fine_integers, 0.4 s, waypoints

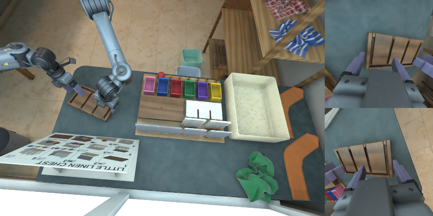R 178 -66 64, 31 -1 -95, -91 -30 -29, 80. L 349 -16 65, -25 -17 -95, -93 -24 29, 80. Base. Camera 731 -95 796, -20 33 -92, 76 65 7
17836,-6606,6430,-23688,17440,-3800,8000,34919,-1563,6457,22640,-17218,-1395,8000,0,0,0

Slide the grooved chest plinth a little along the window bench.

18187,-6462,3712,-23691,17447,-3799,8000,34181,-1708,3616,22635,-17166,-1313,8000,2,0,-1
